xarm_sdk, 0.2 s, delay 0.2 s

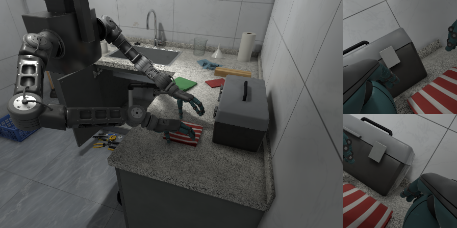R 673 -226 45, 43 22 -87, 87 17 47, 96, tips 15 -12 123, 21 106 124, 4 106 125, -13 107 122. L 672 -45 46, 44 -22 -87, -87 15 -48, 96, tips 15 12 123, 21 -106 124, 4 -106 125, -13 -107 122. Base. Camera 836 -886 632, -25 79 -57, 95 32 3
right.set_servo_cartesian([673.0, -225.6, 45.4, 151.8, -7.0, 104.5])
right.set_gripper_position(850)
right.move_thumb(14.9, -12.0, 123.1)
right.move_index(21.1, 105.7, 124.2)
right.move_middle(4.0, 106.3, 125.3)
right.move_ring(-12.5, 106.7, 121.6)
left.set_servo_cartesian([672.0, -44.9, 46.2, -151.3, -7.2, -104.0])
left.set_gripper_position(850)
left.move_thumb(15.0, 12.0, 123.1)
left.move_index(21.1, -105.7, 124.2)
left.move_middle(4.0, -106.2, 125.3)
left.move_ring(-12.6, -106.9, 121.5)
base.move(0.0, 0.0, 0.0)

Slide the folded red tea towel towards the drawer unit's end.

right.set_servo_cartesian([672.4, -224.6, 31.7, 151.6, -7.0, 104.5])
left.set_servo_cartesian([672.1, -45.2, 33.2, -151.2, -7.2, -103.9])
base.move(0.0, -0.2, 0.0)
